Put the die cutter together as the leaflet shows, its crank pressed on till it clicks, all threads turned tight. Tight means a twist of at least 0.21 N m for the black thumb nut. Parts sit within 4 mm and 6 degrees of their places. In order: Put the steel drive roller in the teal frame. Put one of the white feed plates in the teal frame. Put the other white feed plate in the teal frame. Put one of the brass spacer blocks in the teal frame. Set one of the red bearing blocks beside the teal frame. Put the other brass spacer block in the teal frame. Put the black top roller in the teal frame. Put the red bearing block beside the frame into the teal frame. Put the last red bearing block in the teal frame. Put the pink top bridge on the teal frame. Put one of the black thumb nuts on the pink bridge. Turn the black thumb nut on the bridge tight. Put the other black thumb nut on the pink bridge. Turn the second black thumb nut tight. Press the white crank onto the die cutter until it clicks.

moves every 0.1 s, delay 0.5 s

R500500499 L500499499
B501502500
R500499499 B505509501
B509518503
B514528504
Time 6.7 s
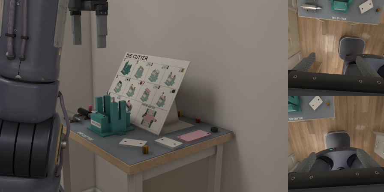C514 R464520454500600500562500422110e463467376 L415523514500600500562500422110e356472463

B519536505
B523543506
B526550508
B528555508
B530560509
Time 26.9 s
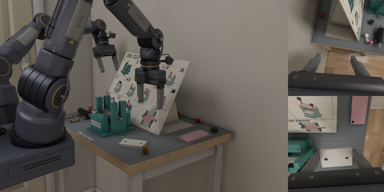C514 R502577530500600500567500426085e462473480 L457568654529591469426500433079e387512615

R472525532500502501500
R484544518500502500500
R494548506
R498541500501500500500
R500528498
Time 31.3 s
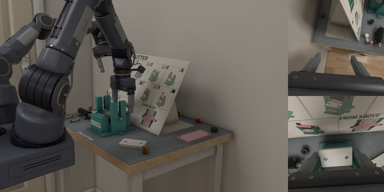C514 R478591561500600500562500421097e458479507 L457568654529591469426500433079e387512615

R512467451500483500500
R513481444500480500500
R514491439500479500500
R515502438499478500500
R514516442499480500500
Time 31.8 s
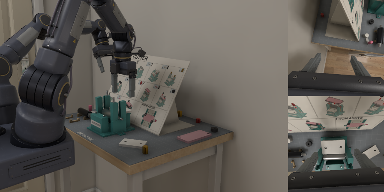C514 R479573557500600500566500425104e455473494 L457568655529591469426500433079e387512615

R511530452499483500500
R507545466500488500500
R504555480500493500500
R502557491
R500554497
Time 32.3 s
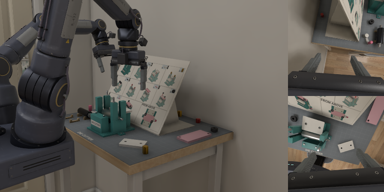C514 R486563528500600501588500452108e454470465 L457568654529591469426500433079e387512615

R499545499500500499500
R499534499
R499523499
R499514500
hold
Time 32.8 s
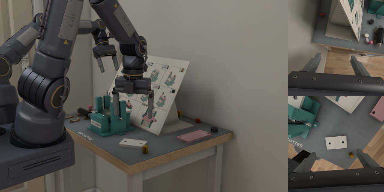C514 R490587513499600500595501470108e458471469 L457568654529591469426500433079e387512616

R500501499
hold
hold
R500504500
R500509500
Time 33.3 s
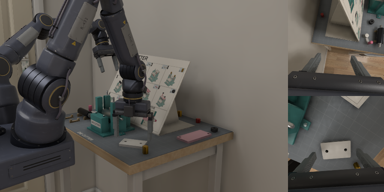C514 R489603513500600500595500470108e467476483 L457568654529591469426500433079e387512615

R500510500
R500508499
R500504499
hold
hold
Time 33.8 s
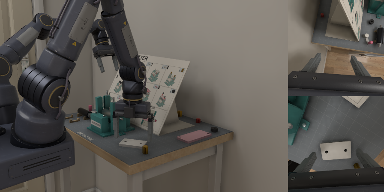C514 R490604513500600500595500470108e468476483 L457568654529591469426500433079e387512615

R499500499500500500460
R499500499500500500460
R500500499500500500460
R500499500
R500499500500500500460
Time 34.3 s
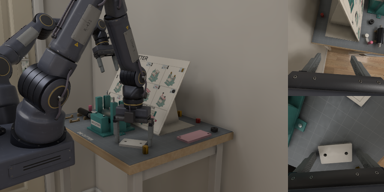C514 R490608513500600500595500470108e470478486 L457568654529591469426500433079e387512615

R499499499500500500490
R499500499500500500490
R499500499500500500490
hold
hold
hold
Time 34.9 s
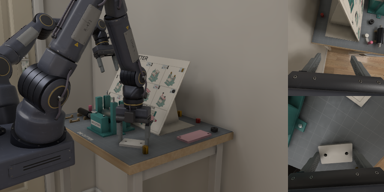C514 R490608513500600500595500470085e470478487 L457568654529591469426500433079e387512615

hold
R500491499
R500481499
R500467499
R499456500
R497445503500501500500
R493442506500503500500
R485442513500507500500
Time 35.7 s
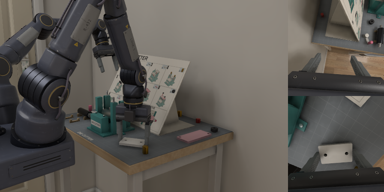C514 R490606513500600500595500470085e470477486 L457568654529591469426500433079e387512615

R477447520500512501500
R470457528500516501500
R464466534500519500500
R459475539500521500500
R458485540500522501500
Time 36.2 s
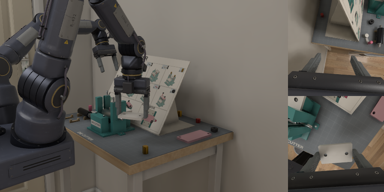C514 R488580515500600500594500467085e457471467 L457568654529591469426500433079e387512615

R459502539500522501500
R463520534500519500500e494498542
R474538524501514500500
R486547512501508500500
R496545503
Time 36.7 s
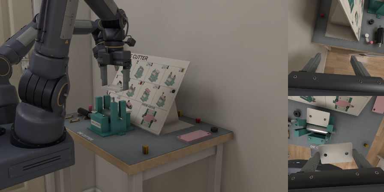C514 R471562532500600500579500439085e451469462 L457568654529591469426500433079e387512615

R499538500
R500526499
R500517498
R501507498
hold
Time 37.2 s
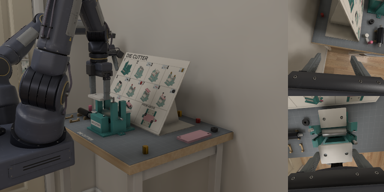C514 R458577545500600500561500421085e450469482 L457568655529591469426500433079e387512615

hold
hold
R499501499
R499503500
R499504500
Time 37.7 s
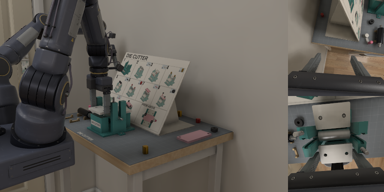C514 R458587545500600500561500421085e451471492 L457568654529591469426500433079e387512615

R499504499
R499505499
R500505499
R500505499
R500505498
hold
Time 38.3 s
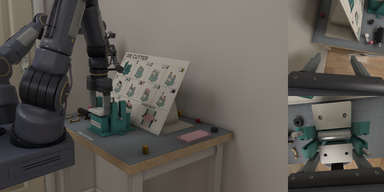C514 R458589545500600500562500421085e451472493 L457568654529591469426500433079e387512615

R500502498
R500499499
hold
hold
hold
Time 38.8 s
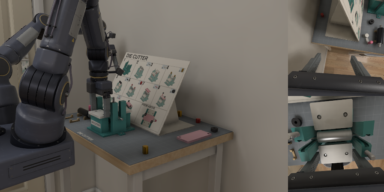C514 R457591545500600500562500421085e452472495 L457568654529591469426500433079e387512615

hold
hold
R500500499500500500512
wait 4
R499499498
R499495498
R500488499
R500476500
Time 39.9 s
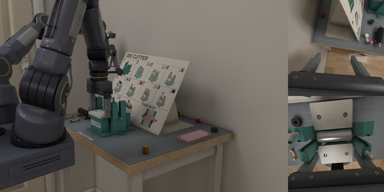C514 R458591545500600500562500421097e452472495 L457568654529591469426500433079e387512615

R500461499
R503451495500497500500
R510450487500492500500
R519465476500484500460
R529490464500475500460
R536511456500470500460
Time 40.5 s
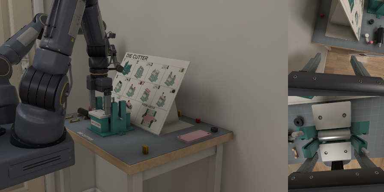C514 R458587545500600500561500421097e451471491 L457568655529591469426500433079e387512615

R539519453499468500460
R539521453499467500462
R538521454500467500500
R538521453500467499500
R538520453500468499500
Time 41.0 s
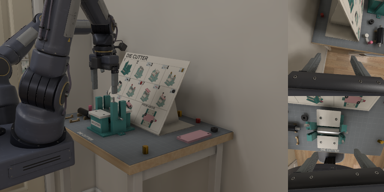C514 R465568536500600501577500437089e452469470 L457568654529591469426500433079e387512615

R537522455500469499500
R533525460500472499500
R524529471500478499500
R515532481500486499500
R507530491500493500500
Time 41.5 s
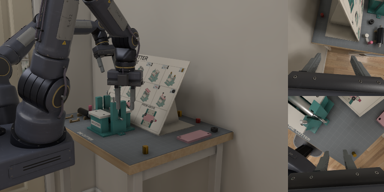C514 R485579512499600500599501489036e454470460 L457568654529591469426500433079e387512615

R502521497
R500513499
R499505500500500499500
hold
hold
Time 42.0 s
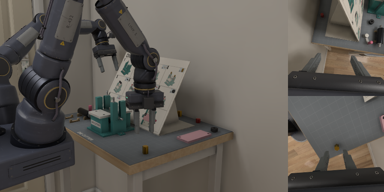C514 R499593494500600500595500531036e461473464 L457568654529591469426500433079e387512615

hold
R499505499500498500500
R499509499500497500500
R499511500500497500500
R500509500500497500500
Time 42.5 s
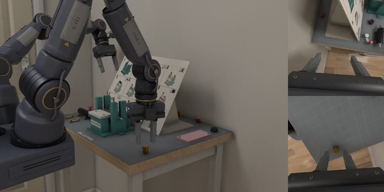C514 R500599494500600500594500533036e466474469 L457568654529591469426500433079e387512615

R499505500
hold
hold
R500499499500500500464
hold
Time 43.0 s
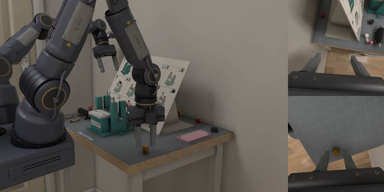C514 R500603494500600500593500537036e469476470 L457568654529591469426500433079e387512615

hold
R499500499
hold
hold
hold
hold
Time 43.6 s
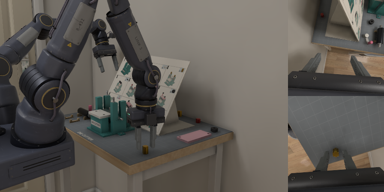C514 R500604494500600500592500538030e470476471 L457568654529591469426500433079e387512615

R499492500
R498484501500502500500
R495474508500507499500
R490468517500514500500
R484465529500523500500
R479466538500530500500
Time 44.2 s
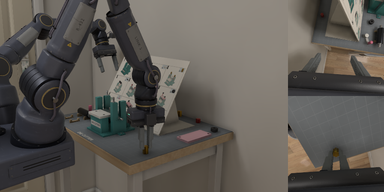C514 R500604494500600500592500538015e470476471 L457568654529591469426500433079e387512615

R476465543500534500500
R476465543501535500500
R477466542501534501500
R476466542501535501500
R476466543500535500500
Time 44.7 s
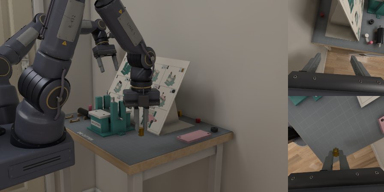C514 R495589503500600500599500514015e460472466 L457568654529591469426500433079e387512615

R476467541500534500500e492497517
R479476537500530501500e492497521
R482487532501527501500
R489506519501517500500
R495521507
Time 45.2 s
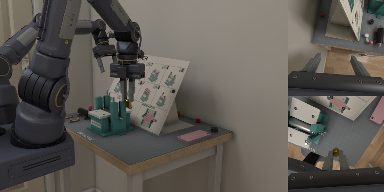C514 R483571525500600500589500454015e454470466 L457568654529591469426500433079e387512615

R499523500500501500500
R500515498
R500507498
hold
hold
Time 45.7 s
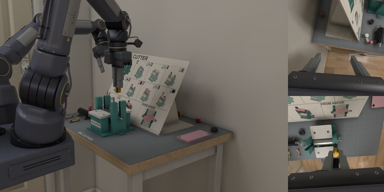C514 R475566541500600500562500421015e451469476 L457568655529591469426500433079e387512615

hold
R500500499
R500503500
R499505500
R499505500
R499505499
R500505499
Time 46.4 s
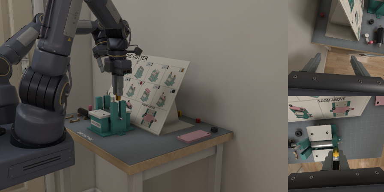C514 R475571541500600500562500421015e452469480 L457568654529591469426500433079e387512615

R500505499
R500505499
R500505499
R500505498
R500504498
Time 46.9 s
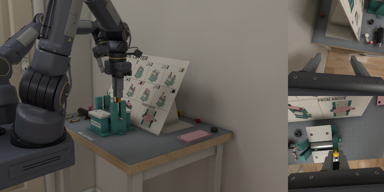C514 R475574541500600500562500421015e452470482 L457568654529591469426500433079e387512615

hold
hold
hold
R500499498500500500513 L499502494497500500500
R500498498 L497507488493501501465
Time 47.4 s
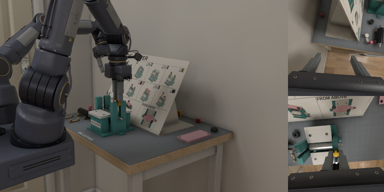C514 R475577541500600500562500421015e453470483 L457568654529591469426500433079e387512615

R500492498 L496514479486501502500
R502484498500499499528 L495519472481501503500
R509475497501494499500 L494523468478500503500
R517471495503487498500 L493524466476500503500
R530480492506478498500 L493525465475499503500
R539495490509472498500 L494524467477498503500
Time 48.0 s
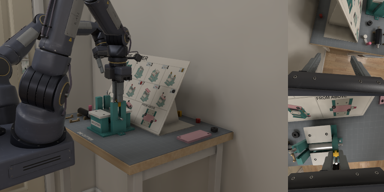C514 R475577541500600500562500421016e453470484 L457569653528589465426497433079e387513616

R544509489512469500500 L495522473481497503500
R542516489514469502500 L496519479485497503500
R540519489515470505500 L497515487490498502500
R539520489516471507500 L499511492495499501500
R539520489518472510500 L499506497
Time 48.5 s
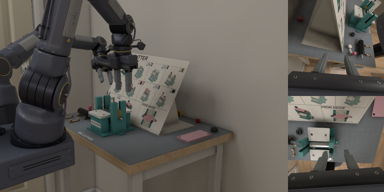C514 R482567540502600505574502433044e453469474 L454581637523570433427467440044e386525621

R539519489519473512500
R538519489520475515500
R535518488520477517500
R532517488519480518500
R529516489517483518500
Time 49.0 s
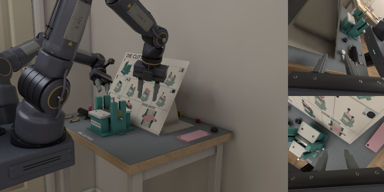C514 R503574534487595527597518482044e465474473 L452590628524554419431451447044e385533624

R523514491513487515500
R518513492510490512500
R511511495507494508500
R505509497503497505500 L499499499
hold
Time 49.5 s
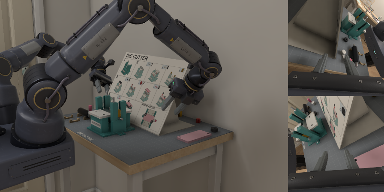C514 R523584529448573543585541533044e494497476 L452591628524554419431451447044e384533624

R499501499
R499500500500500500500
hold
hold
hold
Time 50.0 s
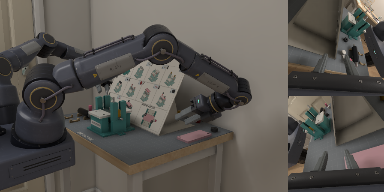C514 R531591525428554544569549553044e508521478 L452591628524554419431451447044e384533624

hold
hold
R498499500
hold
hold
hold
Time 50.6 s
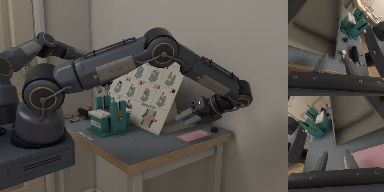C514 R532591525428553544569550553044e508522478 L452591628524554419431451447044e384533624

L501499496
L504499493
L507499490
L509499487
L511499485
L511499485
L509499487
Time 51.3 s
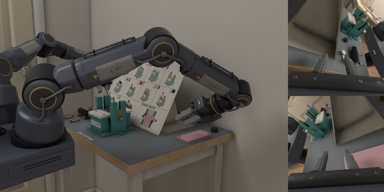C514 R531591525428553544569550553044e508522478 L453591627524554419431451447044e384533624

L506499490
L503499494
hold
hold
L499500500499500500497
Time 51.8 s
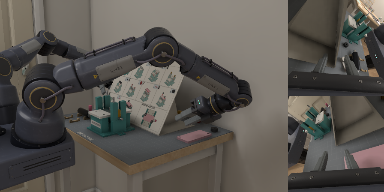C514 R531591525428553544569550553044e508522478 L458591620524554419431451447044e386531623

hold
hold
hold
L499499499501500499497
hold
